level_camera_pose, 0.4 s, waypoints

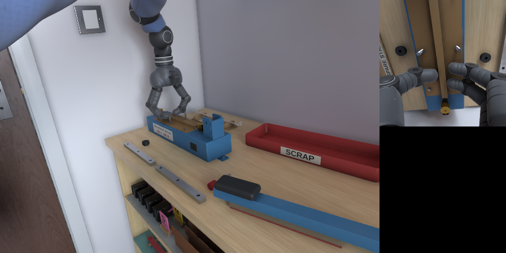R -93 266 840, -1 100 1, -89 0 -45, 16, tips 0 -20 159, 15 19 160, -15 19 160. Camera 339, -3 35 94, 100 10 0
R477566460499600501411500455016t500500500i500500500m500500500

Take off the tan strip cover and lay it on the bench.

R478567458500600500418500442016i500501500m500499500
